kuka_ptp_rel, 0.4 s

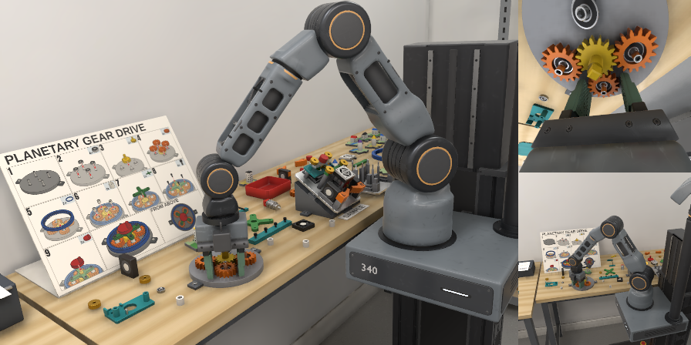R joints 37 26 115 0 39 -80, 388 -249 26, 0 0 -100, -68 74 0, 49. Torso joints 475. Base. Camera 1006 365 482, -74 -61 -29, -62 78 -7

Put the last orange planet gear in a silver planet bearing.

PTP_REL {A1 -0.01, A2 -3.39, A3 -0.54, A4 -0.01, A5 3.90, A6 0.01}
